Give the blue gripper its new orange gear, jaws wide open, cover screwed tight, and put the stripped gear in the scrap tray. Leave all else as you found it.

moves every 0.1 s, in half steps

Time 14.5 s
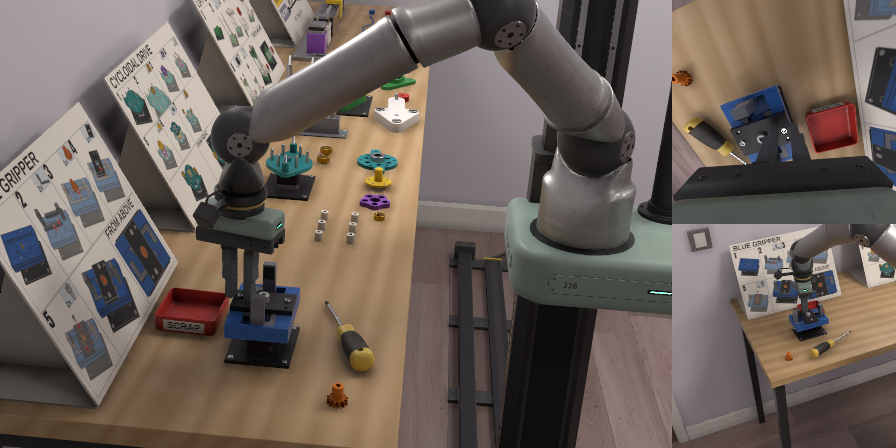C523 R474671578500600500409500541016e554570586

R500500500500542500500
R500500500500508500500
R500500500500458500500
R500500500500412500500
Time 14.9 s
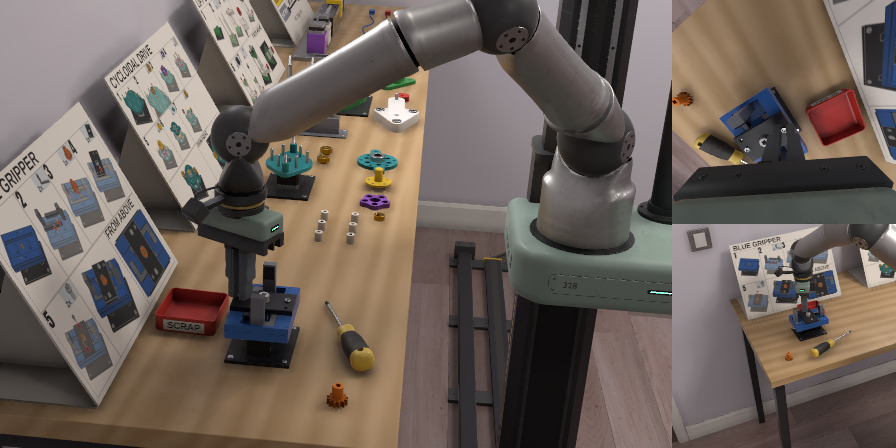C523 R474670578500600500411500546007e554570585

R500500500500392500500
R500500500500390500500
R500500500498390499500
R501500498498390499500
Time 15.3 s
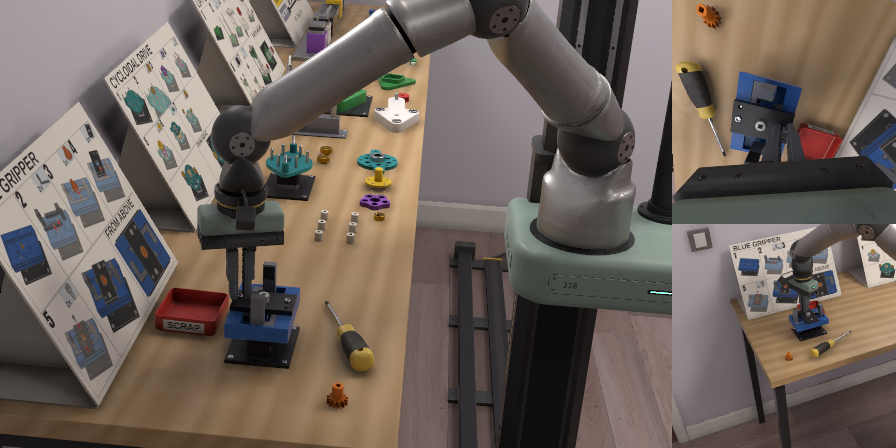C523 R474670578500600500406500465007e551567592

R501500498500390500500
R501500498500392500500
R500500500501392498500
R500500500501390498500
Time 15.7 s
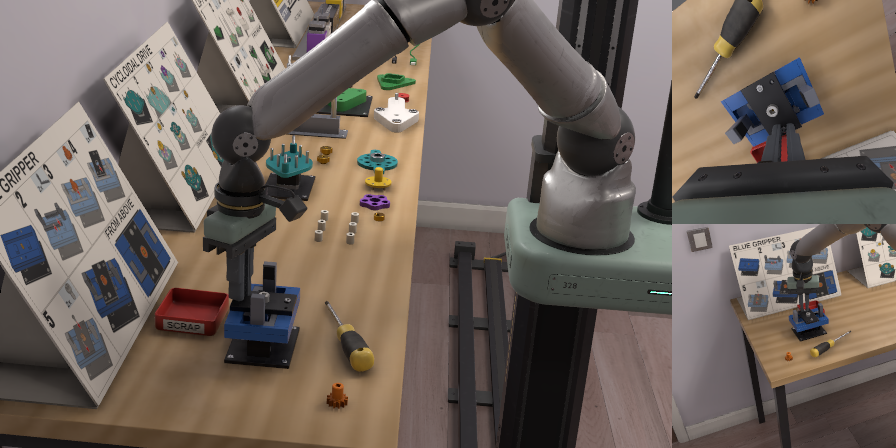C523 R474670578500600501463500407007e549564599

R500500500498390499500
R502500501498390499500
R502500501500392500500
R502500501500392500500
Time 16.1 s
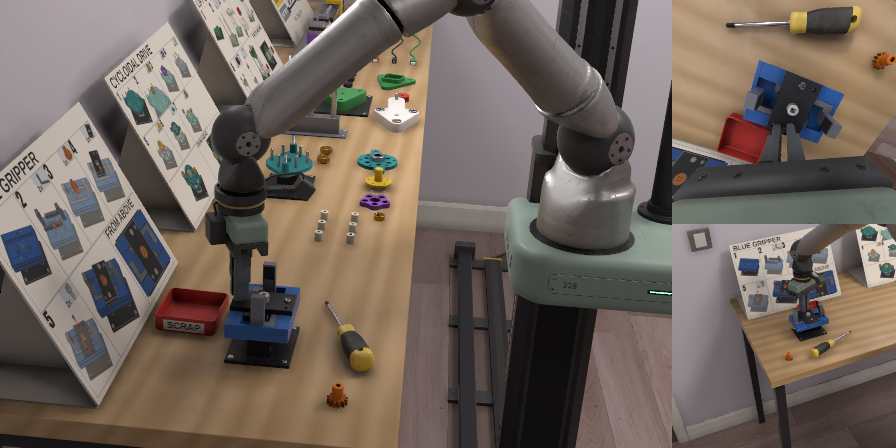C523 R474670578500600500544500410007e546563606

R502500501501390498500
R502500501501390498500
R502500501500390500500
R500500500500392500500
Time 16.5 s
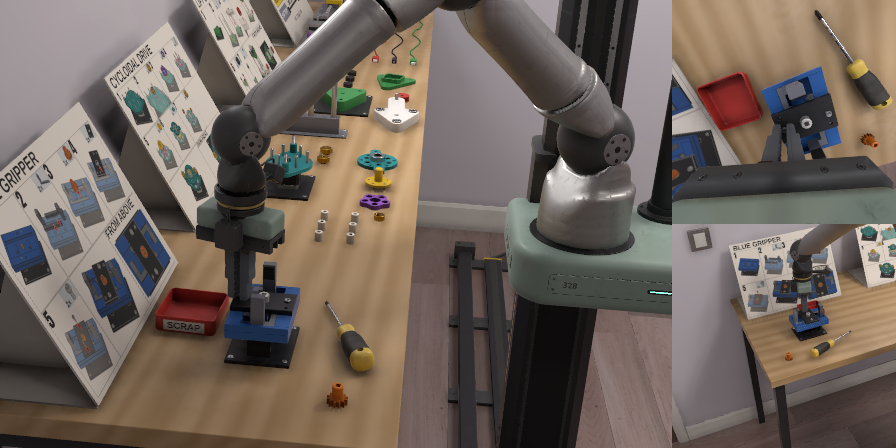C523 R474670577500600500596500473007e542563612

R499500502500392500500
R499500502500390500500
R499500502500390500500e481508538
R499500502500390500500
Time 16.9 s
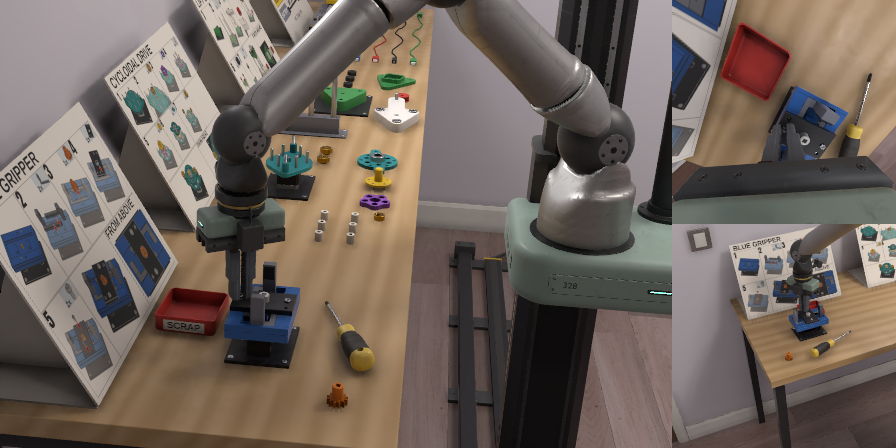C523 R474670577500600500585500553007e539564619

R499500502500390500500
R499500502500392500500
R499500502500392500500
R498500499500398500500
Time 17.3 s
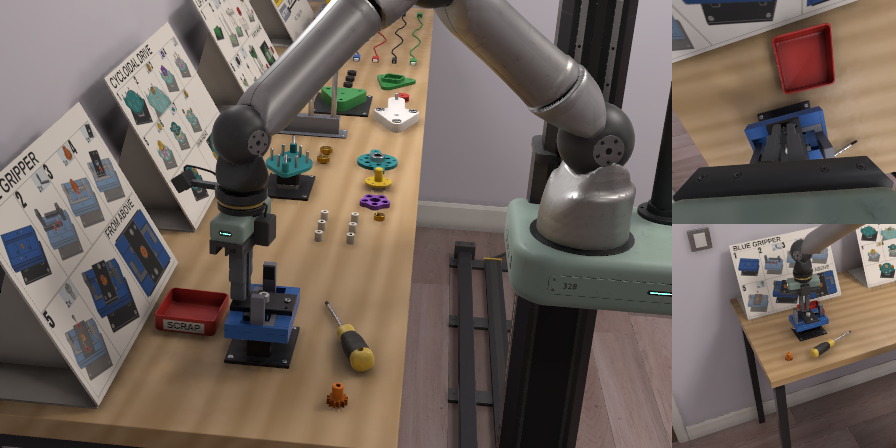C523 R475670578500600500517500598007e535566626

R498500499500438500500
R498500499500478500500
hold
hold
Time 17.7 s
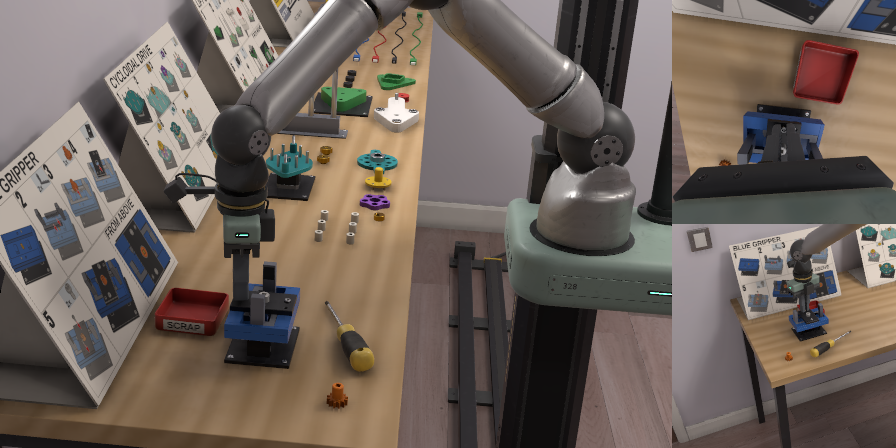C523 R475670578500600500489500599007e534567628

R498500499500518500510
R498500499500538500509
R500502500500568500500
R500500500500596500500
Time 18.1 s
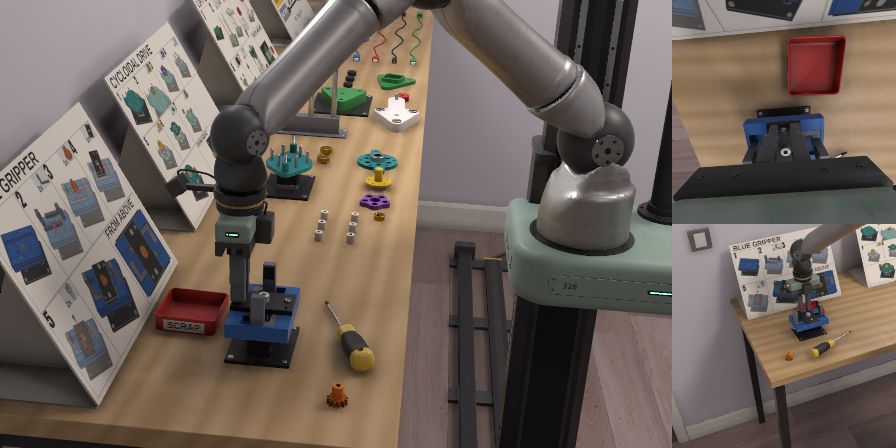C523 R474670578500600500518500598016e535566626

R501500498500608500500
R501500498500610500500
R500500500500610500500
R500500500502608501500
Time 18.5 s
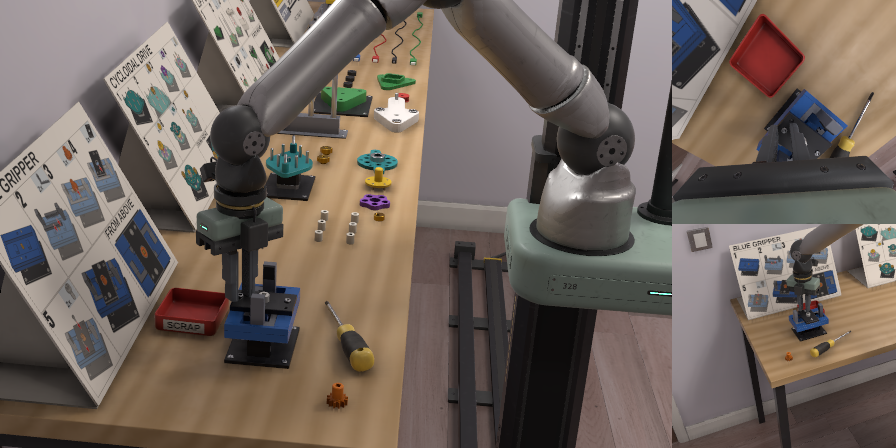C523 R474671578500600500579500562016e539564619

R500500500502608501500
R500500500500610500500
R500500500500610500500
R500500500500608500500
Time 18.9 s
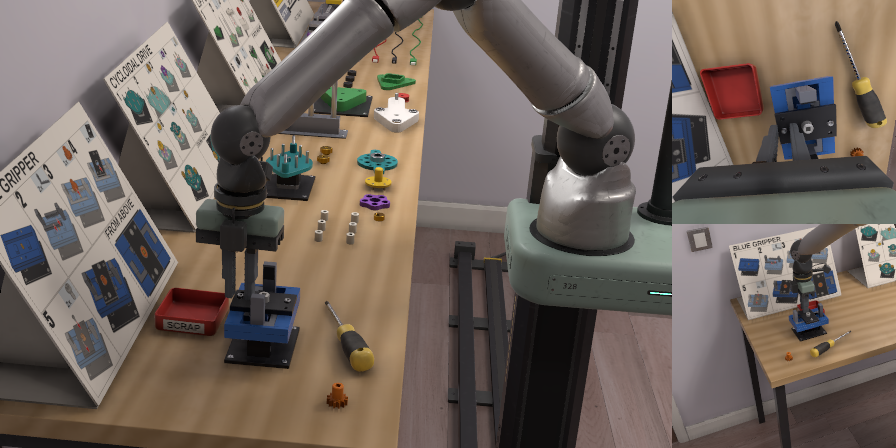C523 R474670578500600500596500473016e542563612

R500500500500608500500
R501500503500610500500
R502500501500610500500
R500500500500608500500e510504474
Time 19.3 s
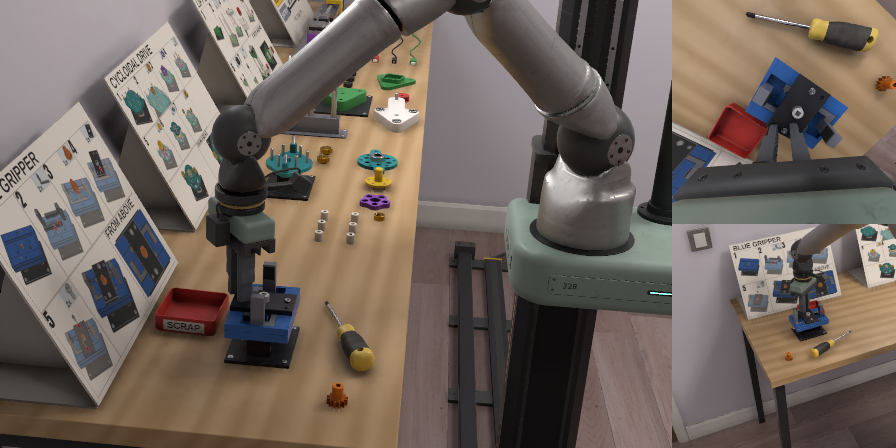C523 R474670578500600500544500410016e546563606

R500500500501608498500
R500500500500610500500
R501500498500610500500
R500500500500608500500
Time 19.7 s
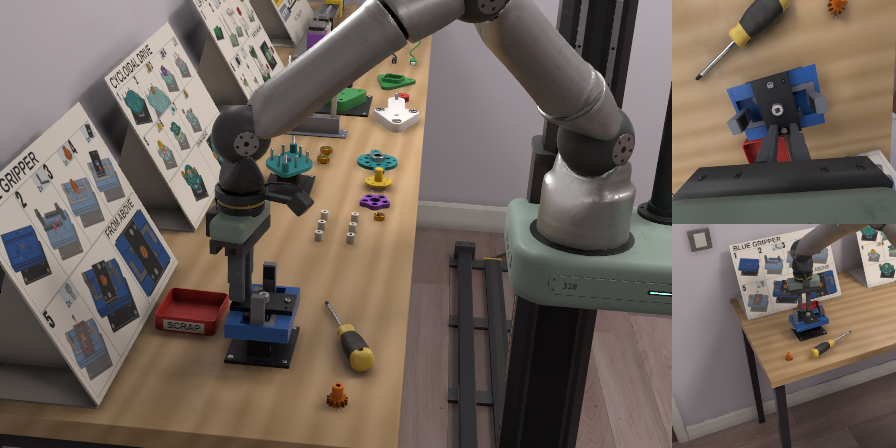C523 R474670578500600500463500407016e549564599

R500502500500608500500
R500500500500610500500
R500500500500610500500
R500500500500608500500
